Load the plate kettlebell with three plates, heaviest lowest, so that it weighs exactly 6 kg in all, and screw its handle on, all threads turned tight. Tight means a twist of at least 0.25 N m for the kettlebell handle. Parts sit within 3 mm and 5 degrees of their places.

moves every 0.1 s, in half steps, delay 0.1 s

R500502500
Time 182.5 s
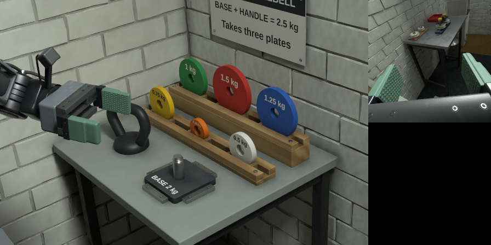C527 R465614470592511461461501408094e402557425

B505500500
B516500500
B531500500
B544500500
B553500500
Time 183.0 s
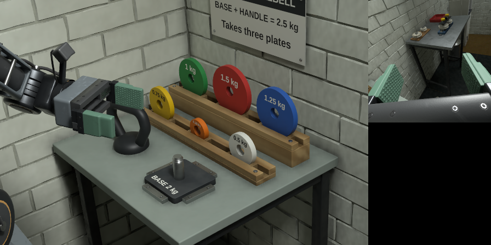C527 R473614475592511461461501408094e408557429

B555500500
B552500500
B546500500
B534500500
B519500500
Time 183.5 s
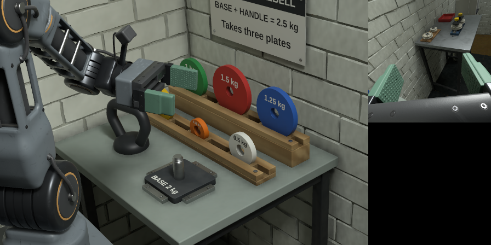C527 R496614492592511461461501408094e431557445

hold
hold
hold
hold
E499501
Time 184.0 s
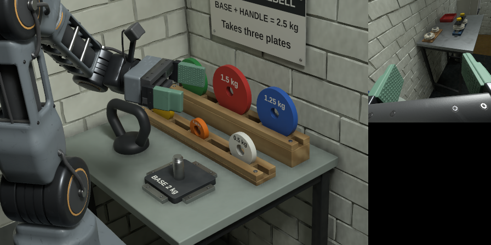C527 R498614493592511461461501408094e435557448

E484512
E455532
E424555
E403571
E401572
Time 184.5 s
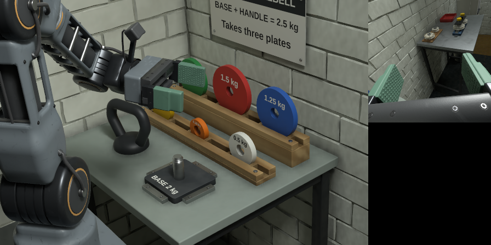C527 R498614493592511461461501408094e435557448

E420558
E452535
hold
hold
hold
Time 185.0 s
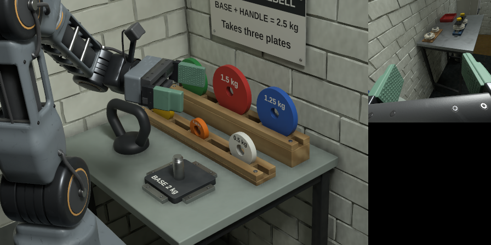C527 R498614493592511461461501408094e435557448

hold
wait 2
R503506505513510500460
R507510513529520503460
R512512523542528503460
R514514527548534501500
